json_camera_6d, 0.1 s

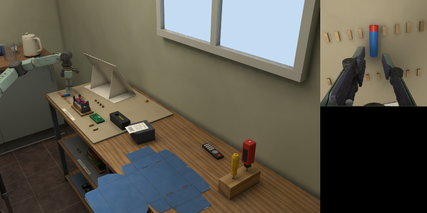R -668 -129 2307, -6 91 41, -47 -39 79, 30. Base. Camera 980, -3 -89 -45
{"arm": {"position": [-0.668, -0.129, 2.307], "rotation": [-0.881, 0.146, -0.450, -0.470, -0.389, 0.792], "gripper": 0.030}, "base": [0.000, 0.000, 0.000]}

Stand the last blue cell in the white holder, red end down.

{"arm": {"position": [-0.668, -0.120, 2.312], "rotation": [-0.881, 0.149, -0.450, -0.470, -0.391, 0.791], "gripper": 0.030}, "base": [0.000, 0.000, 0.000]}
